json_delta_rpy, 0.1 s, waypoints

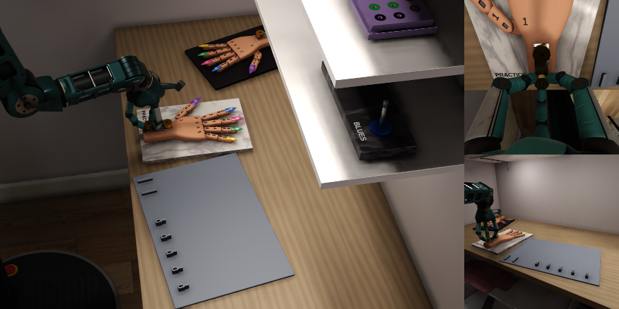R 415 178 66, 0 0 -100, -50 -87 0, 20, tips 0 -18 152, 16 9 152, -16 9 152. Base. Camera 401 -1238 1389, 12 69 -72, 99 -16 0

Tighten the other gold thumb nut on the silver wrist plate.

{"arm": {"position": {"x": 0.5, "y": -0.9, "z": 0.8}, "rotation": {"roll": -0.2, "pitch": -0.4, "yaw": 0.6}, "grip": 0.05, "thumb": {"thumb_x": 0.0, "thumb_y": 0.0, "thumb_z": -1.0}, "index": {"index_x": 1.0, "index_y": 0.0, "index_z": 0.0}, "middle": {"middle_x": -1.0, "middle_y": 0.0, "middle_z": 0.0}}, "base": {"forward": -0.1, "left": 0.0, "turn_left": 0.0}}
